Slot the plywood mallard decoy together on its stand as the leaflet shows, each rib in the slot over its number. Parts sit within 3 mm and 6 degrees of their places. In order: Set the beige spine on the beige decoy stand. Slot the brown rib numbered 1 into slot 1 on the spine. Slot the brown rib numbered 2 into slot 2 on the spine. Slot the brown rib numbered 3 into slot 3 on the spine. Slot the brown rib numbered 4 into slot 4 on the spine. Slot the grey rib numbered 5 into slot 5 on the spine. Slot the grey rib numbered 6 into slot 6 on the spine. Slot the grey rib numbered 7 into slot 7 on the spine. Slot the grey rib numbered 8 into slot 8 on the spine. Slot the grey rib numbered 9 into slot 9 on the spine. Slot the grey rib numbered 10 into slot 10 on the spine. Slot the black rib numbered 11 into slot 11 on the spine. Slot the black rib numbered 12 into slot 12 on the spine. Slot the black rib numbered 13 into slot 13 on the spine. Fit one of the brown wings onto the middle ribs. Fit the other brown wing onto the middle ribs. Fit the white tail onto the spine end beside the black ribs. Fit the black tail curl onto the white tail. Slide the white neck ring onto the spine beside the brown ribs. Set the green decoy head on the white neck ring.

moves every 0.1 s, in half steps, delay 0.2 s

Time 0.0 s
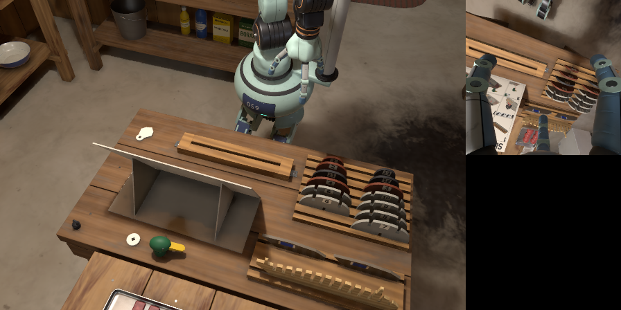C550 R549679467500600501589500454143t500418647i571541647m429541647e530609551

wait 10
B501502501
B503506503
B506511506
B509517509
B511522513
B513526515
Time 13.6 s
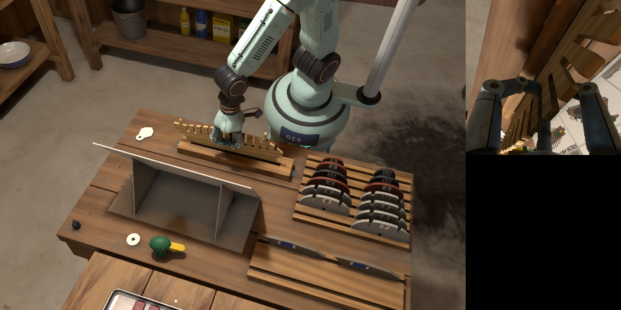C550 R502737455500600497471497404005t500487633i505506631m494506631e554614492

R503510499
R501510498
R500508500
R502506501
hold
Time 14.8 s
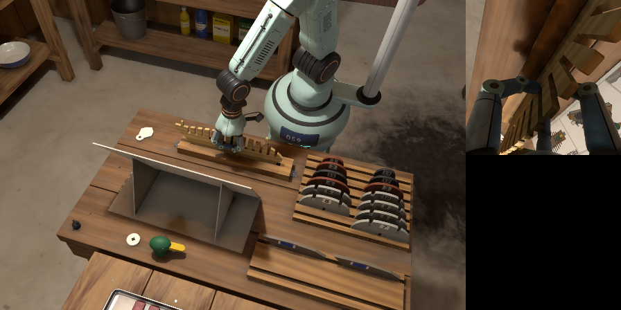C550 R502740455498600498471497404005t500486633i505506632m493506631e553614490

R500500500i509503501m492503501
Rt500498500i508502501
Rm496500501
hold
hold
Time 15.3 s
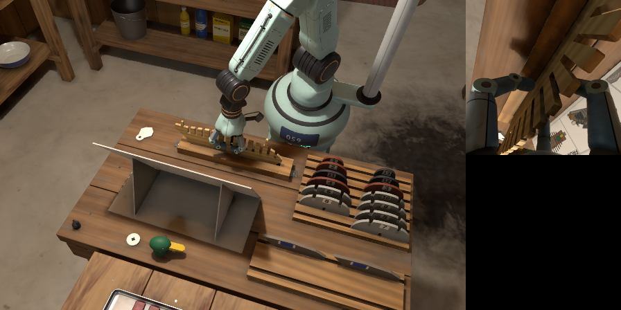C550 R502740455498600498471497404023t500478633i515510632m485510632e552614490

R500488500i501500500
R500468500
R500450500
R500440500
R500440500
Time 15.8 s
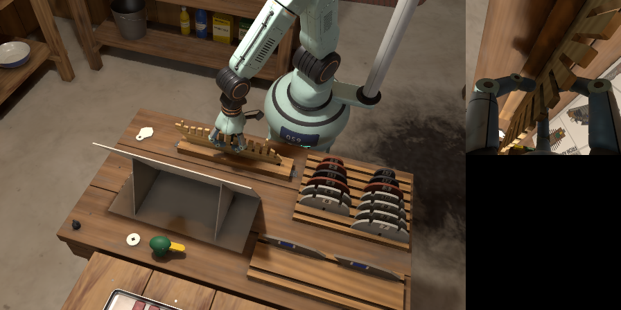C550 R502737455498600498471497404024t500480633i517510633m483510632e554614492

R503442499
R519446493t500502499i498499499m502499499
R545454486t500504497i495497497m505497497
R576462477t500502499i498499499m502499499
R603472473499500502500t500503499i496497498m504498498
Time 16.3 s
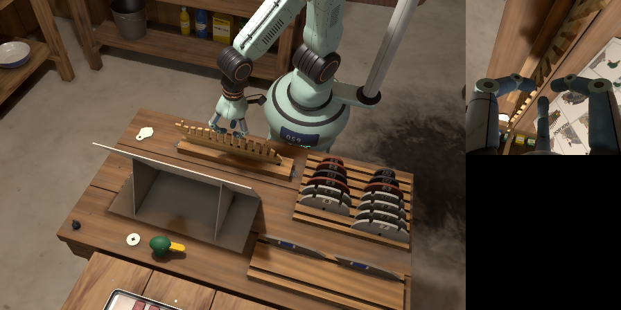C550 R504721454498600497471497404024t500480633i517510633m483510632e563610499

R618482471t500498502i502501502m498501502
R623494471500500500500t500499501i502501502m498501502
R626506474500500500500
R624514477499500502500
R625522482
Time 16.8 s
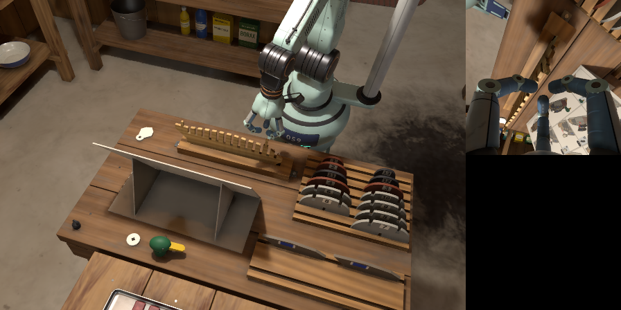C550 R531715448495600498471496404019t500482632i515509632m485508632e574608512

R623530486498500499500
R625538490498500499500
R622544495
R614550499498500499500
R604554505
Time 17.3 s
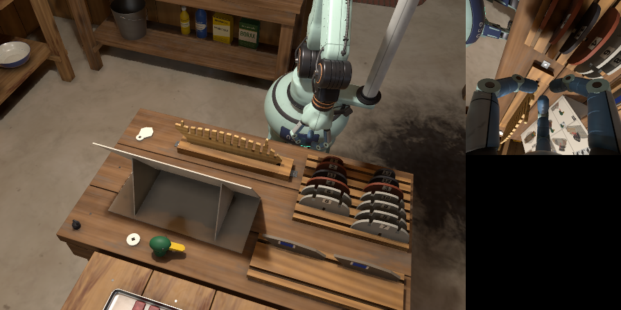C550 R564721443492600497471495404021t500482632i516509633m484509632e568608516

R582550505
R552542504
R526528504
hold
hold
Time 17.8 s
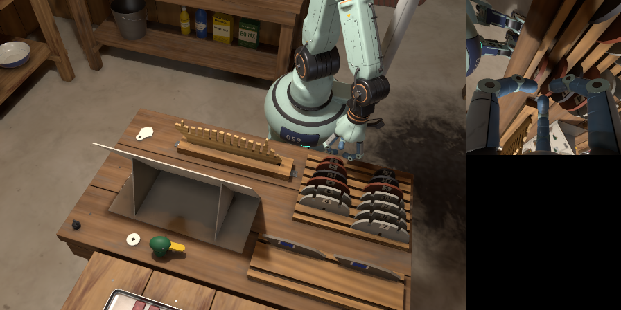C550 R588733444491600497471494405021t500482632i516509633m484509632e568609502

hold
R499522497
R498542496
R499544497
R500536500t500505500i496497500m504498500
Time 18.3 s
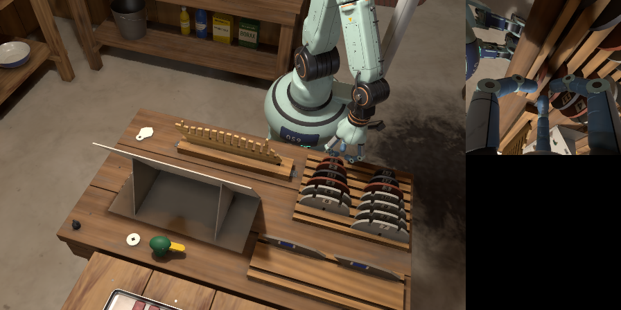C550 R589737444492600497471494404021t500482632i516509633m484509632e569610499

R500520500
R500506500500500500500t500505500i495497500m504498500
Rt500502500i495498500
Rt500499500i495497500m499500500
Rt500501499i498498498m502498499
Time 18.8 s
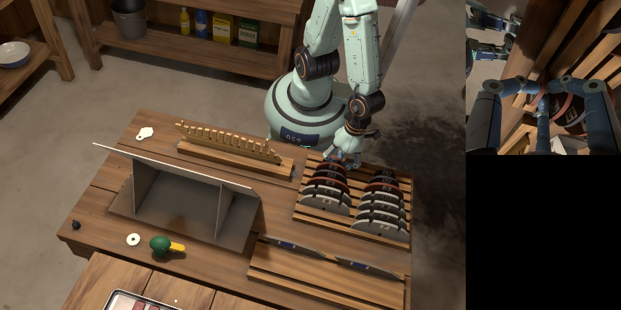C550 R589744444492600497471495405013t500486633i513507633m488508633e572612492

Rt500505497i495496495m506496496
Rt500508495i493495493m510494493
Rt500506496i495496495m506496495
Rt500507496i496495496m503496497
Ri497494497m502495498
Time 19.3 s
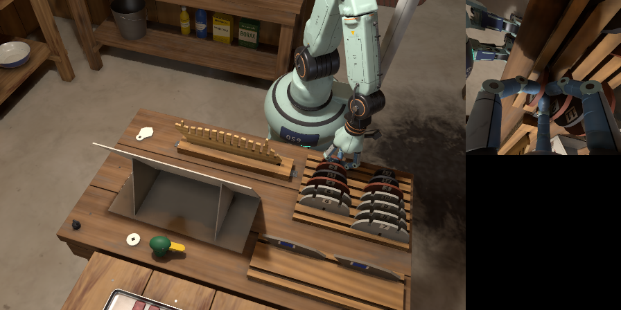C550 R589744444492600497471495405008t500486632i508506632m491506631e572612492

hold
R500498500m502494498
R500482500i497493497
R497462501500496500500t500508495i497493496
R490446505501482498500m502494497
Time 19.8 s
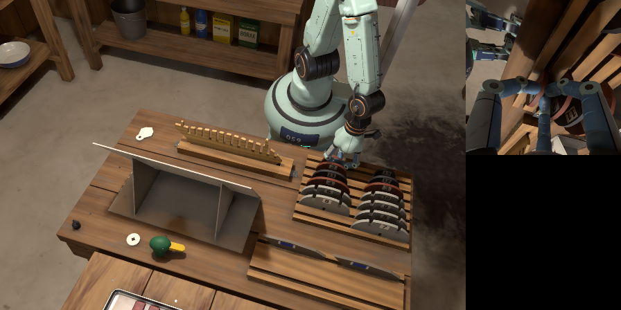C550 R589744444492600497471495405006t500487632i507506631m493506631e572612492

R479436508503468499500i497492496
R460440507503452499500t500509494i497492495m502493496
R445448505503442499500i496491495m503492496
R436460500503438499500
R435468494500436500500i497491495
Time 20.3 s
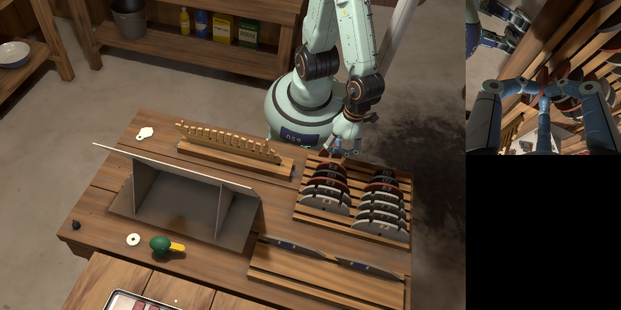C550 R584730445494600496494496400006t500486632i507506631m493506631e567609508

R436474492500434500500m502492496
R435478494502434501500
R434482496501436503500
R431484496499436502500
R428484501499436502500
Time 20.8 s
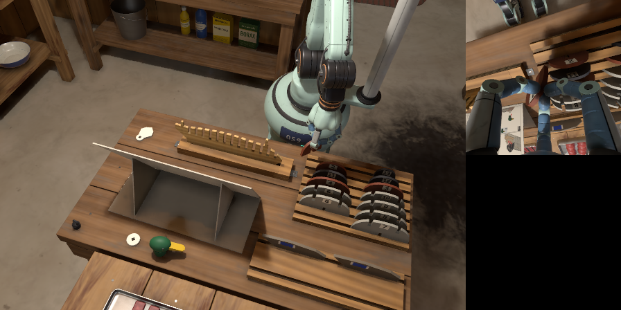C550 R567721444499600494551496414006t500486633i507506631m493506631e569608518

R426484508498438503500t500510493i498491496m501492497
R425488517498444503500
R428492523498452503500
R449500520499468502500
R475504513499484502500
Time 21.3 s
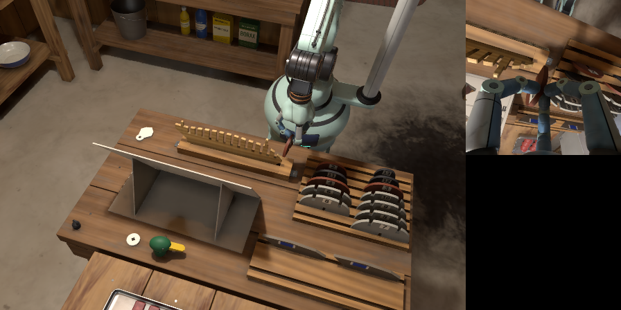C550 R548717445503600492590494456006t500486633i507506632m493506631e575608518

R491504506
hold
hold
R498502499502500501500
hold
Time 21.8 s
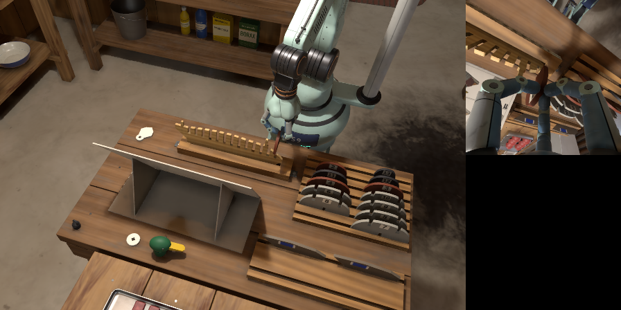C550 R541717448503600491596494471006t500486633i507506632m493506631e576608517

R500500500
R503500499
R506510499502500504500
R508520495506500506500
R507516497504500505500
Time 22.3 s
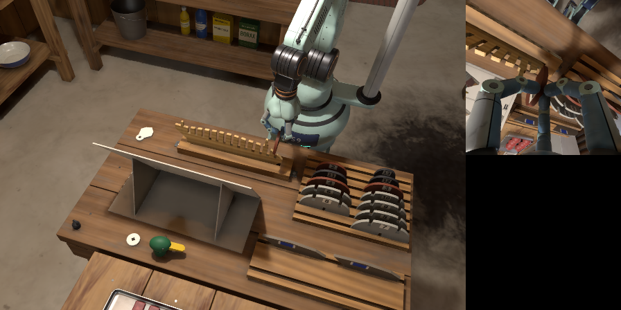C550 R541717448503600492596495471006t500486633i507506632m493506631e576608516

Rt500511492m500492498
hold
R500498500500500500500
R498500499
R497508501
